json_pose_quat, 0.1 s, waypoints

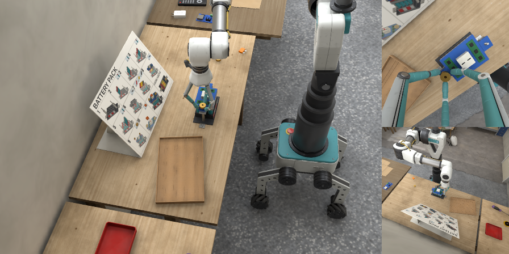R 483 249 901, 0 0 -100, -95 -31 0, 29, tips 0 -21 199, 18 11 200, -18 10 199. Base. Camera 269 1323 2176, 15 -60 -79, -98 -17 -6
{"arm": {"position": [0.483, 0.249, 0.901], "rotation": [0.001, 0.809, -0.588, -0.002], "gripper": 0.029, "thumb": [0.000, -0.021, 0.199], "index": [0.018, 0.011, 0.200], "middle": [-0.018, 0.010, 0.199]}, "base": [0.000, 0.000, 0.000]}

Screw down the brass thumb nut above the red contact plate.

{"arm": {"position": [0.482, 0.249, 0.901], "rotation": [0.000, 0.959, -0.284, 0.000], "index": [0.018, 0.010, 0.200], "middle": [-0.017, 0.010, 0.199]}, "base": [0.000, -0.001, 0.000]}
